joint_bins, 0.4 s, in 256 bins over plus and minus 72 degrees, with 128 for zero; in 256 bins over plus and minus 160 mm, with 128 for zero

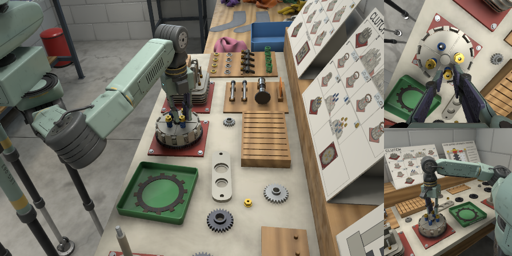R joints 50 106 -69 115 -66 101 -53, 621 78 114, 0 0 -100, 84 55 0, 23. Torso joints 594. Base. Camera 832 -716 691, -18 77 -61, 98 16 -9

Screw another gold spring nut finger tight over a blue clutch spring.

127 125 130 128 126 131 106 1 128 128 128 128
